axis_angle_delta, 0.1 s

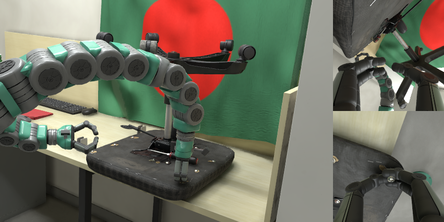R 656 -582 72, 0 0 -100, -98 -20 0, 0, tips 0 -5 129, 12 -4 128, -12 0 130. L 681 -235 152, 58 -82 1, 58 42 70, 11, tips 0 15 130, 12 -13 131, -12 -14 131. Camera -406 -931 591, 90 36 -25, 39 -92 7

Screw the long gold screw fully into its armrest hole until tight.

right position: -0.1 0.0 0.2; rotation: 0.00 0.00 -1.00 13.0; thumb: 0.0 0.6 -0.5; index: 0.0 0.0 -0.1; middle: 0.0 -0.6 -0.3
left position: 0.0 0.0 0.0; gripper: 1.1; thumb: 0.0 0.0 0.0; index: 0.0 0.0 0.0; middle: 0.0 0.0 0.0
